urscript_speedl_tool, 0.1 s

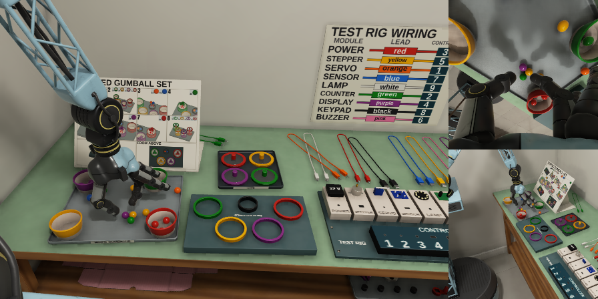R -263 615 679, 4 100 4, 74 -6 67, 28, tips 0 -27 176, 30 125 157, 0 24 178, -30 118 163. Camera 679, 1 54 84, 100 -1 0

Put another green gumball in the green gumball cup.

speedl(in_tool([-0.062, 0.006, 0.009, -0.04, 0.07, 0.14]), a=5)
rq_move(207)
set_thumb([0.000, 0.000, 0.000])
set_index([0.000, 0.000, 0.000])
set_middle([0.000, 0.000, 0.000])
set_ring([0.000, 0.000, 0.000])
